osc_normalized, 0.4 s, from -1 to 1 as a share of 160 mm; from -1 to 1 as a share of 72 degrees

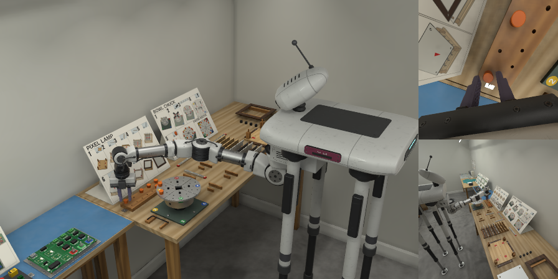R 832 356 904, 0 -1 -100, -80 -60 0, 30. Base. Camera -488 1559 2063, 51 -73 -45, -82 -57 -2

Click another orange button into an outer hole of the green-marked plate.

[0.000, 0.002, -0.035, 0.000, 0.000, 0.000, 1.00, 0.000, 0.000, 0.000]
